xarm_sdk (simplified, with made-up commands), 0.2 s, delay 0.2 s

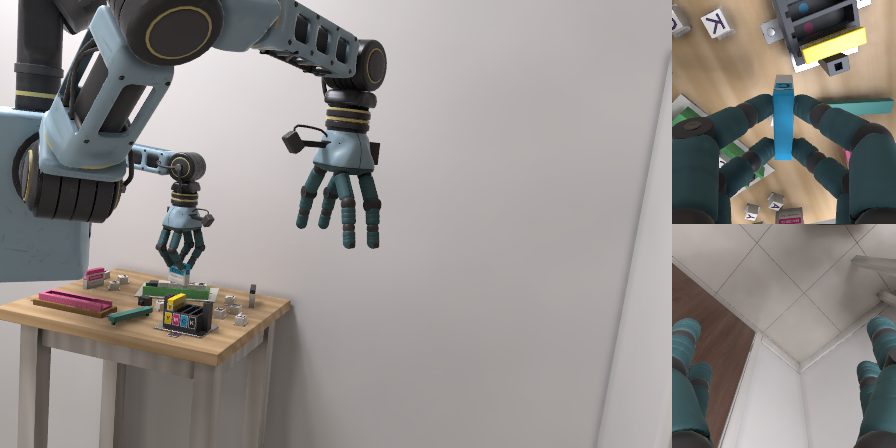R 399 -314 1134, 0 0 -100, 0 100 0, 112, tips 19 -66 131, 19 66 131, -19 66 131, -19 -66 131. L 382 319 929, -1 0 -100, -91 -41 0, 8, tips 19 12 130, 19 -13 130, -19 -13 130, -19 12 130. Base. Camera -35 -1015 1269, 52 84 -15, 85 -51 11
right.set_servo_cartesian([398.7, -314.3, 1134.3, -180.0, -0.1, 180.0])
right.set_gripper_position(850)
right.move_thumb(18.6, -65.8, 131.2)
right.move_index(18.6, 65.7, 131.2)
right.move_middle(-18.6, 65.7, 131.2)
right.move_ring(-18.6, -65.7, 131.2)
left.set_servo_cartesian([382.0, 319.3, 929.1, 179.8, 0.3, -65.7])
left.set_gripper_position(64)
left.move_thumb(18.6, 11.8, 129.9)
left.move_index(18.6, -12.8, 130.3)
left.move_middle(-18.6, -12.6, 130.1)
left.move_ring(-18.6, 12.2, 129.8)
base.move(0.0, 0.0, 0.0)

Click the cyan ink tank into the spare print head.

right.set_servo_cartesian([398.8, -314.3, 1134.5, -180.0, 0.0, 180.0])
left.set_servo_cartesian([385.9, 264.7, 929.2, 179.7, -0.2, -107.5])
left.set_gripper_position(0)
left.move_thumb(18.6, 1.6, 125.3)
left.move_index(18.6, 4.7, 122.3)
left.move_middle(-18.6, 4.3, 122.2)
left.move_ring(-18.6, -4.1, 122.1)
base.move(-0.1, 0.2, 0.0)
